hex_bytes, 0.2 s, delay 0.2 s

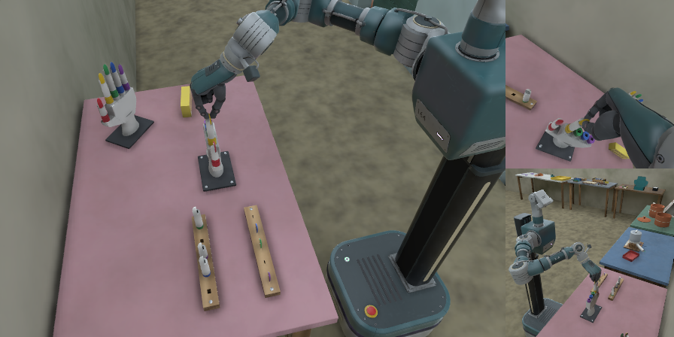R -128 609 728, -8 100 0, -99 -8 -13, 0, tips 15 39 124, 17 53 125, 7 45 63, -10 43 56, -22 42 51. Base. Camera 856, -3 74 67, 100 4 0

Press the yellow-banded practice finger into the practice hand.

7FF7FF7F6800800800FFF7F87ED8077FB81080A800800800800800800800800800800800800
